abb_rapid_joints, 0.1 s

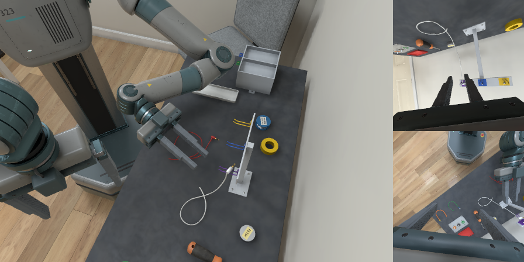R joints 105 7 -82 59 -82 106 -126, 705 -16 350, 0 0 -100, 0 100 0, 128. L joints 52 37 -71 128 -19 -108 80, 669 249 193, 90 38 -21, -39 92 0, 35. Torso joints 686. Camera 963 111 846, -48 23 -85, 45 89 -2
T_ROB_R: MoveAbsJ [104.8,6.9,-82.1,58.7,-82.3,105.8,-126.0], vmax, fine, tool0;
T_ROB_R: g_MoveTo 128.0;
T_ROB_L: MoveAbsJ [51.9,37.2,-70.9,128.0,-18.8,-107.5,79.8], vmax, fine, tool0;
T_ROB_L: g_MoveTo 35.5;
Set_torso [686.3];

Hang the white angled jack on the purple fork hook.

Stop;
